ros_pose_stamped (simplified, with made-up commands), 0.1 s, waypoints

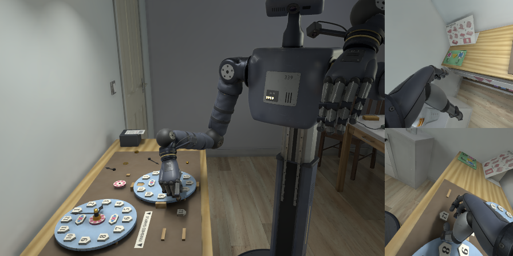R 430 -209 72, -14 17 -98, 77 63 0, 19, tips 17 23 107, 17 71 108, 6 44 74, -10 40 66, -22 39 59. L 476 268 456, 0 0 -100, -100 0 0, 96, tips 15 12 123, 21 -106 124, 4 -106 125, -12 -107 122, -28 -104 102. Base. Camera 1042 403 607, -71 -64 -30, -66 75 -2
right_pose: {position: {x: 0.4303, y: -0.2094, z: 0.0716}, orientation: {x: -0.426, y: -0.898, z: -0.046, w: 0.099}}
right_gripper: {position: 0.0195}
right_thumb: {thumb_x: 0.0169, thumb_y: 0.0227, thumb_z: 0.1068}
right_index: {index_x: 0.0169, index_y: 0.0705, index_z: 0.1081}
right_middle: {middle_x: 0.0057, middle_y: 0.0438, middle_z: 0.0740}
right_ring: {ring_x: -0.0097, ring_y: 0.0400, ring_z: 0.0659}
right_little: {little_x: -0.0215, little_y: 0.0389, little_z: 0.0594}
left_pose: {position: {x: 0.4757, y: 0.2683, z: 0.4556}, orientation: {x: -0.707, y: 0.707, z: 0.000, w: 0.000}}
left_gripper: {position: 0.0960}
left_thumb: {thumb_x: 0.0151, thumb_y: 0.0120, thumb_z: 0.1231}
left_index: {index_x: 0.0211, index_y: -0.1057, index_z: 0.1242}
left_middle: {middle_x: 0.0040, middle_y: -0.1062, middle_z: 0.1253}
left_ring: {ring_x: -0.0125, ring_y: -0.1069, ring_z: 0.1215}
left_little: {little_x: -0.0281, little_y: -0.1044, little_z: 0.1022}
base: {forward: 0.0000, left: 0.0000, turn_left: 0.000}

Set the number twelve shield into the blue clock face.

right_pose: {position: {x: 0.4493, y: -0.1976, z: 0.0437}, orientation: {x: -0.426, y: -0.893, z: -0.062, w: 0.130}}
right_gripper: {position: 0.0191}
right_middle: {middle_x: 0.0057, middle_y: 0.0438, middle_z: 0.0741}
right_ring: {ring_x: -0.0097, ring_y: 0.0401, ring_z: 0.0660}
right_little: {little_x: -0.0215, little_y: 0.0387, little_z: 0.0595}
left_pose: {position: {x: 0.4755, y: 0.2681, z: 0.4558}, orientation: {x: -0.707, y: 0.707, z: 0.000, w: 0.000}}
